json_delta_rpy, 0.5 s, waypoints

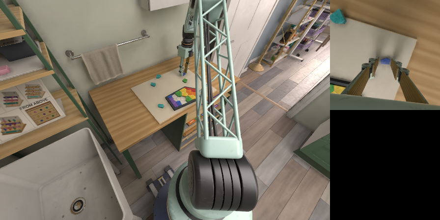R 777 -601 46, 0 0 -100, 11 -99 0, 49. Base. Camera 41 164 784, 50 -38 -77, -60 -80 0

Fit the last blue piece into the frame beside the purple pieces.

{"arm": {"position": {"x": -0.3, "y": -0.1, "z": -0.9}, "grip": 0.13}, "base": {"forward": -0.3, "left": 0.1, "turn_left": 0.0}}
